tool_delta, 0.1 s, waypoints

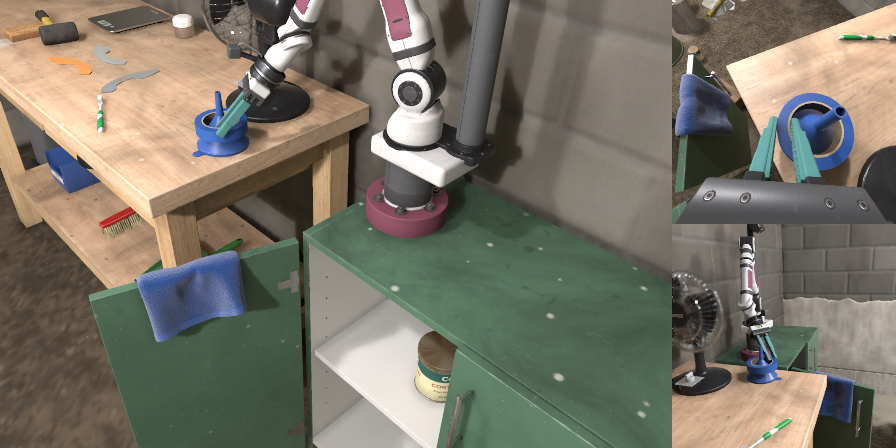R -231 595 1119, -64 76 -11, -16 0 99, 19. Camera 1540, 1 60 80, 100 -1 0

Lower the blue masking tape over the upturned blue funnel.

R500500500501500498504
